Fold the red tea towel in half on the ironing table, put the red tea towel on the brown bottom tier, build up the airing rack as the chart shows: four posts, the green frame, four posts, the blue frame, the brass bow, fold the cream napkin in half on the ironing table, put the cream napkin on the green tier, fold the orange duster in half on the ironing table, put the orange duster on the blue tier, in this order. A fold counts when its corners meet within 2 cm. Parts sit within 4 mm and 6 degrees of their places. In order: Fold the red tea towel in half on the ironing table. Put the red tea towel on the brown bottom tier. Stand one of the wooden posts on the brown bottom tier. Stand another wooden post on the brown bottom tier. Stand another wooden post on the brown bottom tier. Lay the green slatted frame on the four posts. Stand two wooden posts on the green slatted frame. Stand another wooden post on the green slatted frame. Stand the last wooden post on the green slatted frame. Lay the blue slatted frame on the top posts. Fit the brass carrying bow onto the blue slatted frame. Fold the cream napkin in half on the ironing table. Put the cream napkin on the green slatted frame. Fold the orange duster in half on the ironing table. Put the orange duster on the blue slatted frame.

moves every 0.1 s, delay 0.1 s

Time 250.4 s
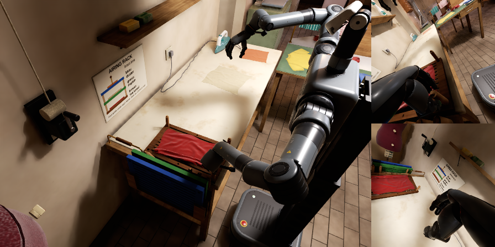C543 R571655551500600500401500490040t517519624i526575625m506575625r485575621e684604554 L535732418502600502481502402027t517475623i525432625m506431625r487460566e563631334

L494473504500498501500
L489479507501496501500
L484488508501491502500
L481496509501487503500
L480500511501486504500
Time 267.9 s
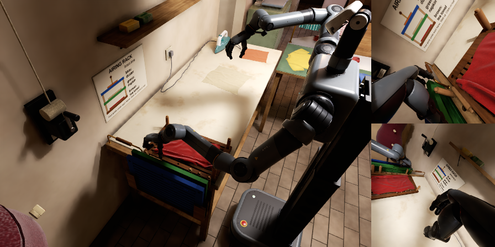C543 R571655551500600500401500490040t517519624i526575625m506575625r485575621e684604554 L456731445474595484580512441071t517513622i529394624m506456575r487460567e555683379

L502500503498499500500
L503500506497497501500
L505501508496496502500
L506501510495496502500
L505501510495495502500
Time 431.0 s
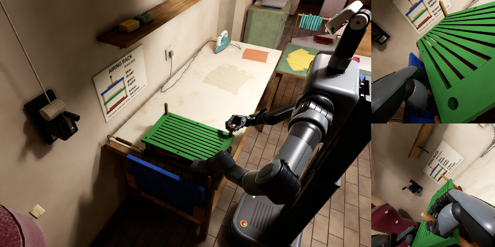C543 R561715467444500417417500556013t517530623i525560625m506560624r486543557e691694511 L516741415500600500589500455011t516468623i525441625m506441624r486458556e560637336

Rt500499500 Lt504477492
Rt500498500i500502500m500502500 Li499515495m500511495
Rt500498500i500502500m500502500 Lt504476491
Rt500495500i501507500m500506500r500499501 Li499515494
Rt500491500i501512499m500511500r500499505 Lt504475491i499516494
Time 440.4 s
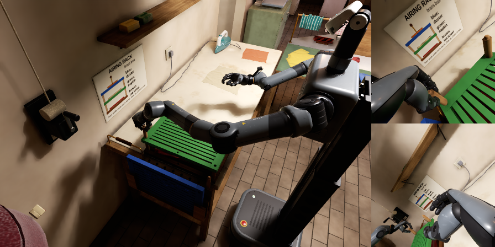C543 R564692540430500428428500570040t517518623i526575624m506575625r487540566e695660547 L448709465499600503577503436010t516467623i525441625m506441624r486458556e532646387

L500502499
L500502499
L500502499
L500502500
L500502500
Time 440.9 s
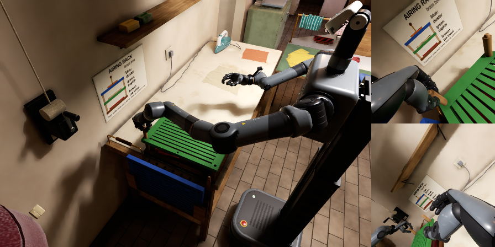C543 R564692540430500428428500570040t517518623i526575624m506575625r487540566e695660547 L448711465499600503577503436010t516467623i525441625m506441624r486458556e532647387

L501502500
L501502500
L500502500
L500503500
L500500500
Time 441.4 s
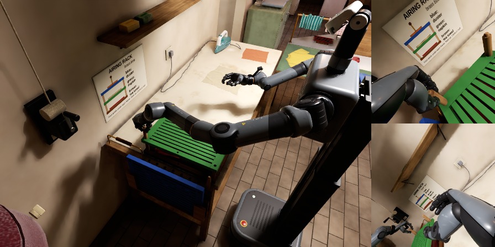C543 R564692540430500428428499570040t517518623i526575624m506575625r487540566e695660547 L448711465498600503577503436010t516467623i525441625m506441624r486458556e532647387

hold
hold
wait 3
Lt503479493i499513495m500510495
Lt501493498i500505498m500504498
Lt500501500i500499500m500499500
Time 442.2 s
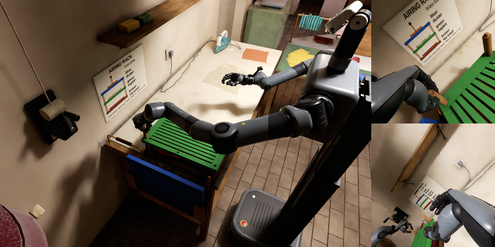C543 R564692540430500428428499570040t517518623i526575624m506575625r487540566e695660547 L448711465499600503577503436010t516468624i525441625m506441624r486458556e532647387

Lt500501500i500499500
Lt500501500i500498500m500498500
Lt500502500i500498500m500498500
Lt500505500i501493500m500494500r500501502
Lt501507499i501491499m500492499r500501505
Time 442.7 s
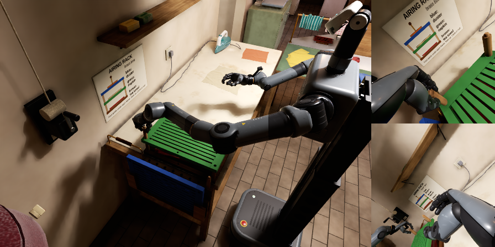C543 R564692540430500428428500570040t517518623i526575624m506575625r487540566e695660547 L448711465499600503577503436017t516471624i525438625m506438625r486458556e532647387

Lt501504500i501494499m500494500r500502508
Lt500501500i500498499m500498500
Li500501500r500501505
Lr500500503
Lt500499500
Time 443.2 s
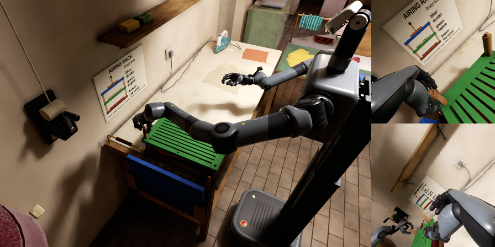C543 R564692540430500428428500570040t517518623i526575624m506575625r487540566e695660547 L448711465499600503577503436028t517475624i526431624m506432624r487460564e532647387

hold
Lr500500501
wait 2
L500493500
L500485500
L500477499
L502472498
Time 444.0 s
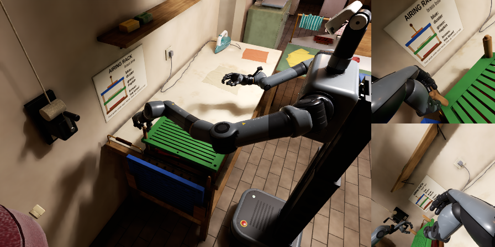C543 R564692540430500428428500570040t517518623i526575624m506575625r487540566e695660547 L448707465499600503577503436026t517475624i525432625m506432624r487460567e532645386

L506474494
L510481490
L515491484500499499500
L520499481
L522503480
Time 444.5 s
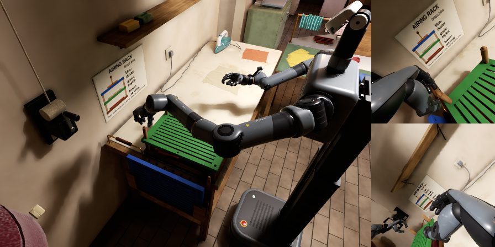C543 R564692540430500428428500570040t517518623i526575624m506575625r487540566e695660547 L453697459499600503578503437026t517475624i525432625m506432624r487460567e534641374

L522504480499499500500
L522505480e510492475
L523505481499500499500
L523505481
L522506481
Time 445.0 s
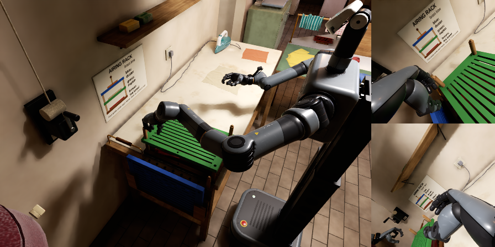C543 R564692540430500428428499570040t517518623i526575624m506575625r487540566e695660547 L464699449499600501578502438026t517475624i525432625m506432624r487460567e538638362

L522505482500499499500
L523505483
L523505483
L524506483499500499500
L524506483
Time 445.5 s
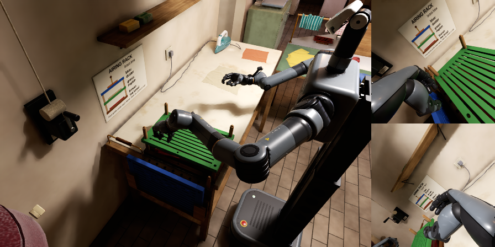C543 R564692540430500428428499570040t517518623i526575624m506575625r487540566e695660547 L477702439499600501579501439026t517475624i525432625m506432624r487460567e546634350

L524506483499499499500
L524506484
L525505485500499500500
L526505485
L526505486500499499500
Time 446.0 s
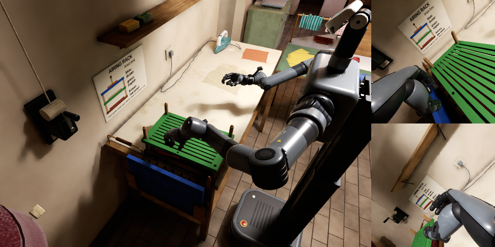C543 R564692540430500428428499570040t517518623i526575624m506575625r487540566e695660547 L491706429499600500580501440026t517475624i525432625m506432624r487460567e556626340

L525506486500499499500
L525506485500499500500
L525506485500499500500
L526506485500499499500
L526506485500499499500
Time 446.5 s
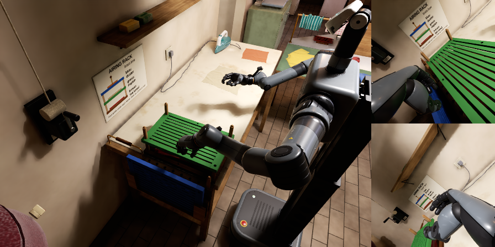C543 R564692540430500428428499570040t517518623i526575624m506575625r487540566e695660547 L505709420499600500581501442026t517475624i525432625m506432624r487460567e563616335

L525507486500499500500
L525509486500499500500
L525510486500498499500
L523512486
L522516487500499500500
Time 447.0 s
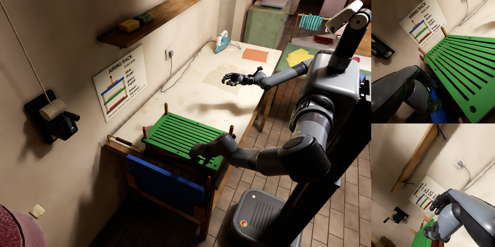C543 R564692540430500428428499570040t517518623i526575624m506575625r487540566e695660547 L519713412500600500583500444026t517475624i525432625m506432624r487460567e568608335

L518521490500499500500
L512524494
L508525496
L506523497
L503517498
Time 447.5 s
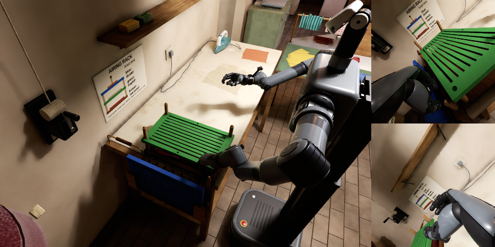C543 R564692540430500428428499570040t517518623i526575624m506575625r487540566e695660547 L526724408500600501583501445026t517475624i525432625m506432624r487460567e567614334

L502511500
L501506500
hold
hold
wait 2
L501501500
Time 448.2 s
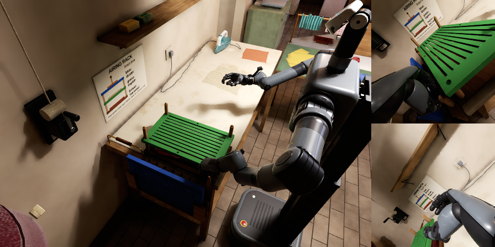C543 R564692540430500428428500570040t517518623i526575624m506575625r487540566e695660547 L527730408500600500583500445026t517475624i525432625m506432624r487460567e566619333

L501503501500499500500
L501505501
L501505501500499500500
L501505501500498500500
L501505501
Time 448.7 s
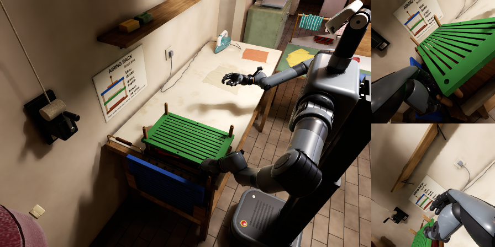C543 R564692540430500428428500570040t517518623i526575624m506575625r487540566e695660547 L528732408500600500585500447026t517475624i525432625m506432624r487460567e566622333

L501505501500499500500
L500505500e497504502
L500505500
L499505500
L500505500
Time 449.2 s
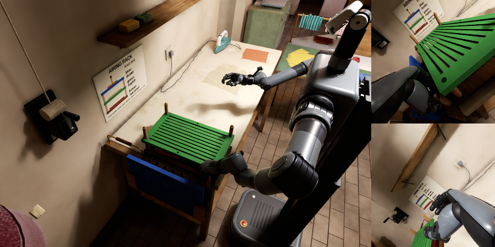C543 R564692540430500428428500570040t517518623i526575624m506575625r487540566e695660547 L528735409500600500585500447026t517475624i525432625m506432624r487460567e565624333

L500505500
L500505500
L500505500
L500505500
L500505500
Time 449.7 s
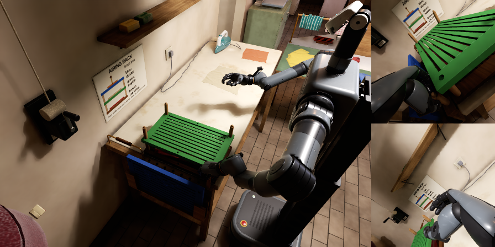C543 R564692540430500428428500570040t517518623i526575624m506575625r487540566e695660547 L528738409500600501585500448026t517475624i525432625m506432624r487460567e564628333

L500505500
L501505500
L501505500
L500504500
hold
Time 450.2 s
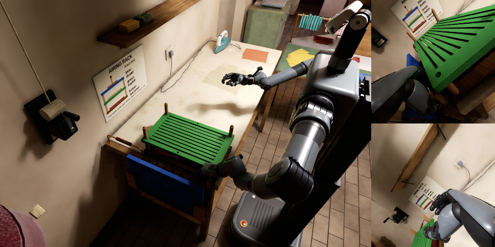C543 R564692540430500428428499570040t517518623i526575624m506575625r487540566e695660547 L528740409500600501585500448026t517475624i525432625m506432624r487460567e564630333

L500501500
hold
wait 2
Lt500495500i500505500m500505500
hold
Lt500495500i500505500m500505500
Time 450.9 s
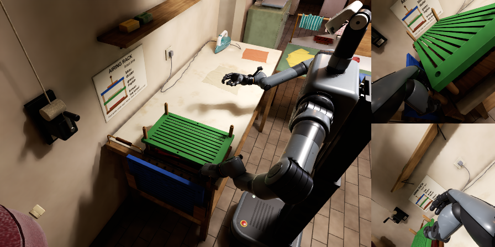C543 R564692540430500428428500570040t517518623i526575624m506575625r487540566e695660547 L528741409500600500585500448022t517473624i525434625m506434625r487460567e564631333

Lt500496500i500505500m500505500
Lt500496500i500505500m500505500
Lt500501500i500501500m500505500
Lt501494498i500503499m500502499
Lt502482494i499507497m500506496r500500497
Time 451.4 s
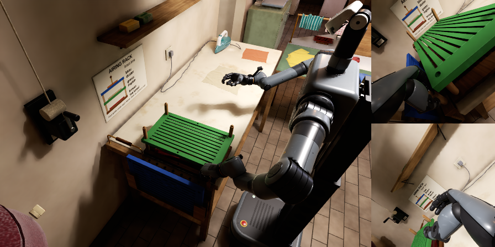C543 R564692540430500428428500570040t517518623i526575624m506575625r487540566e695660547 L528741409500600501585500448014t517470624i525439625m506440625r487460567e564631333

Lt503473490i499511496m500509495
Lt502480493i499509497m500508496r500500497
Li499511496r500500497
Lr500500497
Lr500500497
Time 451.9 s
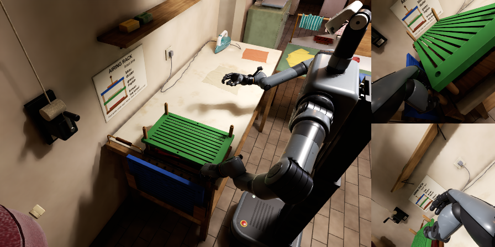C543 R564692540430500428428500570040t517518623i526575624m506575625r487540566e695660547 L528741409500600500585500448011t517467623i525439624m506440624r487460562e564631333

hold
Lr500500497
hold
Lt502480493m500509496r500499497
Li499512496
Lt502479493r500499499
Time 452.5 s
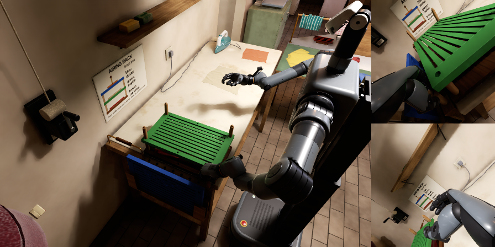C543 R564692540430500428428500570040t517518623i526575624m506575625r487540566e695660547 L528741409500600501585500448011t517467623i525439624m506440624r487459558e564631333

Lr500499499
Lr500498499
L500499500
L500497500
L500495500
L500494499
L500494500
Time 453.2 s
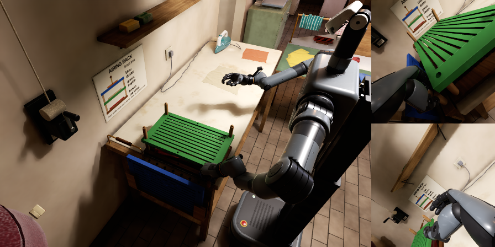C543 R564692540430500428428500570040t517518623i526575624m506575625r487540566e695660547 L528740409500600501585500448011t516467623i525439625m506440624r486457556e564630333

L500495500
L500495500
L500495500
L500496500
L500498500
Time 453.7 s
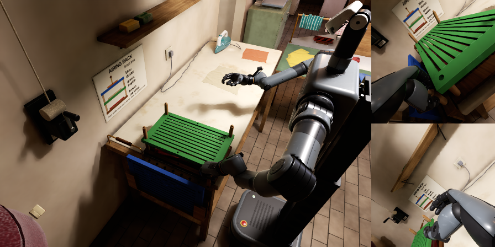C543 R564692540430500428428500570040t517518623i526575624m506575625r487540566e695660547 L528737409500600500585500448011t516467623i525439625m506440624r486457556e565626333

hold
hold
L500496500
L499491500500501500500
L499487500
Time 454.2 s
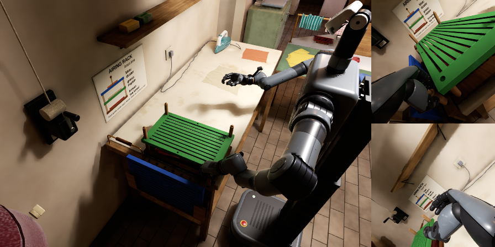C543 R564692540430500428428500570040t517518623i526575624m506575625r487540566e695660547 L528735409500600501585500447011t516467623i525439625m506440624r486457556e565626333

L499484499500502500500
L499483499500503500500
L499483499500503500500
L499483500500503499500
L499483500500504500500
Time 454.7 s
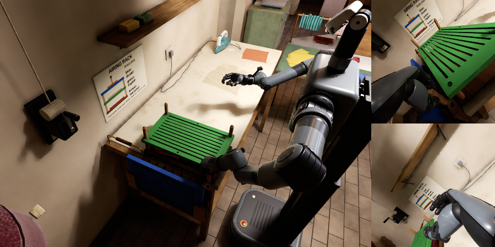C543 R564692540430500428428499570040t517518623i526575624m506575625r487540566e695660547 L527726408500600500583500444011t516467623i525439625m506440624r486457556e567617333

L499484500500507500500
L499486500500509500500
L499488501500510500500
L498489501500510499500
L498490500500510499500
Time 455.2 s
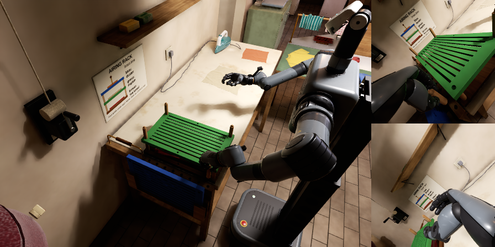C543 R564692540430500428428499570040t517518623i526575624m506575625r487540566e695660547 L527719409500600500573500432011t516466623i525439625m506440624r486457556e569607335

L499491501500510500500
L498491501500509500500
L498492500500509500500
L499492500500510500500
L499492500500510500500
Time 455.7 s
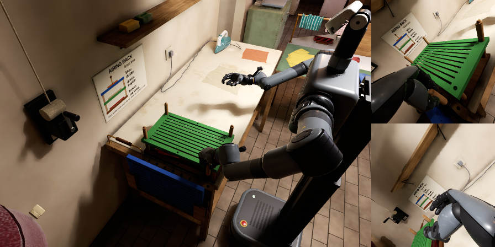C543 R564692540430500428428500570040t517518623i526575624m506575625r487540566e695660547 L526713409500600500557500418011t516466623i525439625m506440624r486457556e572604335

L500493500500510499500
L500493500501510499500
L500493500501510500500
L501492501500510500500t503477491i499514495m500511495
L501493501500509500500
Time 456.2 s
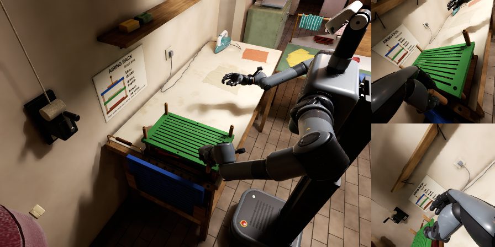C543 R564692540430500428428499570040t517518623i526575624m506575625r487540566e695660547 L526710409500600500542500409011t516466623i525439625m506440624r486457556e574604333

L501493501500509500500
L501492501500510500500
L501493501500510500500
L501493502500510500500
L502494502500510500500e500504499
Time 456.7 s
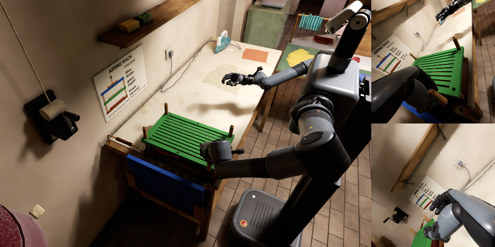C543 R564692540430500428428499570040t517518623i526575624m506575625r487540566e695660547 L526706410500600500525500403011t516466623i525439625m506440624r486457556e575604333

L502495502500510500500
L503495502500509499500
L503496502500509499500
L503497503500510500500
L506498505500510500500
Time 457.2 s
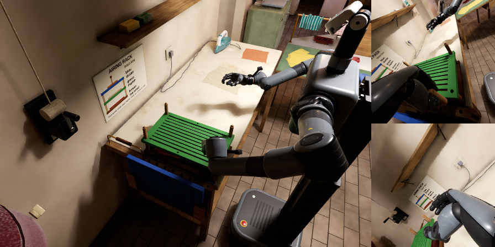C543 R564692540430500428428499570040t517518623i526575624m506575625r487540566e695660547 L528703411500600500504500400011t516466623i525439625m506440624r486457556e574605333

L509498506500510500500
L511498508500510500500
L512499510500510500500
L510500510500508499500
L507501509500505499500
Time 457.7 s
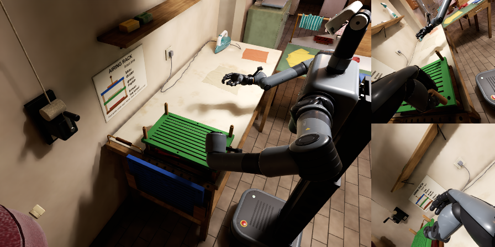C543 R564692540430500428428499570040t517518623i526575624m506575625r487540566e695660547 L534702415500600500486500401011t516466623i525439625m506440624r486457556e571607334

L504503507500503500500
L503504505
hold
hold
L500500500
hold
